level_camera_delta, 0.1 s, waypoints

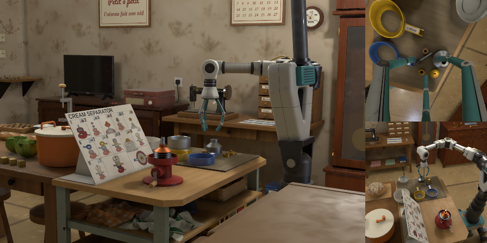R 130 390 2427, 0 100 -1, 68 1 73, 63, tips 0 -38 200, 33 19 199, -32 19 200. Base. Camera 526, 0 14 99, 100 -1 0

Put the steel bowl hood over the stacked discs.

R527525560501500499501t500500500i499500500m500500500 B500500500
